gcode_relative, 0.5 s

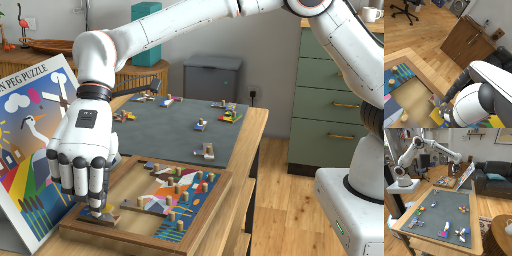R 685 183 827, 0 0 -100, 12 99 0, 0, tips 22 51 176, 23 80 179, 9 62 96, -14 59 85, -30 57 77. Base. Camera 555 983 1301, -5 -93 -37, -100 4 3

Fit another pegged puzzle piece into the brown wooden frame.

G91 G1 X3.0 Y0.5 Z-7.0
